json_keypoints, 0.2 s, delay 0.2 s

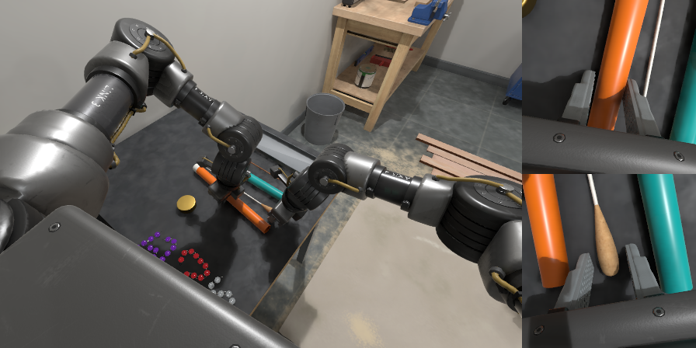R 458 170 15, 7 37 -93, 98 -18 0, 36. L 443 331 17, 15 27 -95, 96 -25 8, 31. Base. Head 29 51. Camera 117 36 640, 56 30 -77, 48 -88 0
{"right": {"points": [449.5, 126.0, 126.0, 430.5, 175.6, 14.9, 485.4, 165.3, 14.9]}, "left": {"points": [425.3, 298.1, 131.3, 467.7, 324.5, 19.2, 418.6, 337.3, 15.3]}, "base": [0.0, 0.0, 0.000], "head": [0.499, 0.886]}

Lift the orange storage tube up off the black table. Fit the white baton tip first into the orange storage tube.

{"right": {"points": [450.1, 125.4, 131.4, 444.1, 172.5, 20.2, 472.9, 167.1, 20.2]}, "left": {"points": [424.9, 298.1, 133.6, 461.1, 326.0, 21.0, 424.5, 335.6, 18.0]}}
